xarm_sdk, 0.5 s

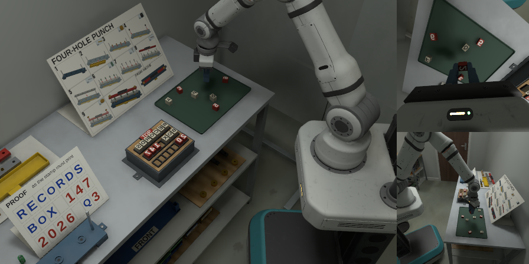R 466 -340 875, 0 -6 -100, 2 100 -6, 21. Base. Camera 440 863 1948, 3 -66 -75, -100 -5 1
arm.set_servo_cartesian([465.9, -340.4, 874.8, -176.8, -0.1, 178.8])
arm.set_gripper_position(161)
base.move(0.0, 0.0, 0.0)

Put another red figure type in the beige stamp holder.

arm.set_servo_cartesian([509.0, -201.9, 874.9, -174.2, -2.3, 204.8])
arm.set_gripper_position(0)
base.move(-0.3, 0.0, 0.0)
